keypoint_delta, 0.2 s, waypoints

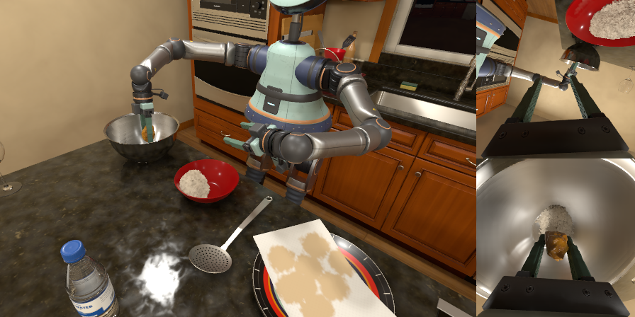R -321 508 884, 2 98 -19, 60 -17 -78, 40. L 9 365 681, -57 27 77, -67 39 -63, 59. Camera 576, 2 55 83, 100 -4 0

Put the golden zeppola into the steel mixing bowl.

R500526498503499496497501503 L500500501500499499500499499
